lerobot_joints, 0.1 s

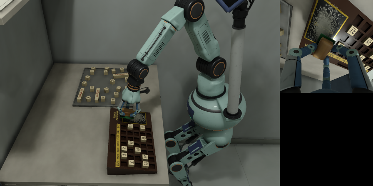R joints -28 15 112 -17 36 -48, 414 203 101, 18 0 -98, 3 100 0, 39, tips 0 -36 149, 20 11 146, -20 12 146. Torso joints 198. Base. Camera 443 1186 960, -7 -80 -60, -100 7 2
{"j1.pos": -28.3, "j2.pos": 14.6, "j3.pos": 111.9, "j4.pos": -17.0, "j5.pos": 36.2, "j6.pos": -47.8, "grip.pos": 27, "thumb_x.pos": 0.0, "thumb_y.pos": -36.3, "thumb_z.pos": 148.9, "index_x.pos": 20.2, "index_y.pos": 11.2, "index_z.pos": 146.4, "middle_x.pos": -19.7, "middle_y.pos": 11.6, "middle_z.pos": 146.1, "t1.pos": 198.3, "forward.pos": 0.0, "left.pos": 0.0, "turn_left.pos": 0.0}

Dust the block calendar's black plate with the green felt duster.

{"j1.pos": -27.8, "j2.pos": 15.2, "j3.pos": 112.6, "j4.pos": -16.5, "j5.pos": 34.7, "j6.pos": -48.3, "grip.pos": 17, "thumb_x.pos": 0.0, "thumb_y.pos": -29.8, "thumb_z.pos": 147.4, "index_x.pos": 20.6, "index_y.pos": 7.1, "index_z.pos": 145.9, "middle_x.pos": -19.0, "middle_y.pos": 6.3, "middle_z.pos": 145.1, "t1.pos": 198.2, "forward.pos": -0.1, "left.pos": 0.2, "turn_left.pos": 0.0}
